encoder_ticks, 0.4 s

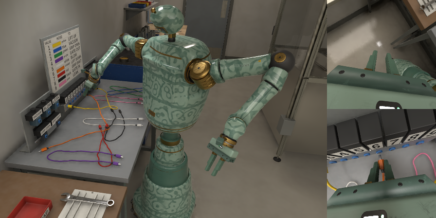R joints 94 104 -124 121 53 -63 102, 301 -559 108, 35 -36 -87, -70 -71 1, 16. L joints 50 128 -103 138 32 -15 57, 190 480 153, 50 0 -87, -1 -100 0, 25. Torso joints 423. Base. Camera 822 941 827, -55 -69 -47, -80 60 5
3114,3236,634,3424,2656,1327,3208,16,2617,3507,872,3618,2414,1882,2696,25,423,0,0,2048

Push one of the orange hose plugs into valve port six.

3112,3225,640,3401,2667,1340,3192,0,2617,3507,872,3618,2414,1881,2696,25,423,0,0,2048
